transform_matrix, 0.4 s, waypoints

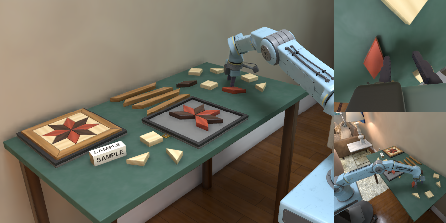R 733 -325 27, 19 -10 -98, 76 -61 21, 45. Base. Camera -182 957 659, 65 -62 -44, -70 -71 -4
matrix: 0.619 0.761 0.194 0.733 0.784 -0.613 -0.099 -0.325 0.044 0.213 -0.976 0.027; gripper: 0.045
base: 0.000 0.000 0.000

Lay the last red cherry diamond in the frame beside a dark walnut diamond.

matrix: 0.621 0.768 0.157 0.728 0.783 -0.617 -0.081 -0.322 0.034 0.173 -0.984 0.037
